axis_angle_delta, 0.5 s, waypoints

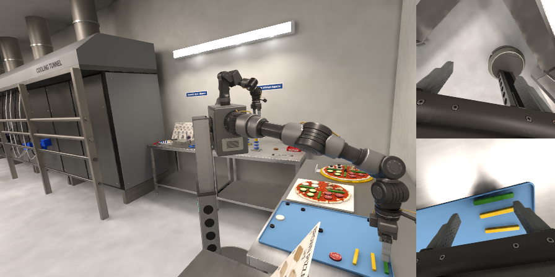R 442 -715 60, 0 0 -100, -65 -76 0, 95. L 378 414 411, 0 0 -100, 0 -100 0, 110. Base. Camera -178 -1303 624, 8 98 -20, 99 -10 -8

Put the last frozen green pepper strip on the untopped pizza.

right position: -0.6 -2.2 -2.0; rotation: -0.18 -0.28 0.94 0.6
left position: 0.1 0.0 0.0
base: 0.0 0.0 0.0
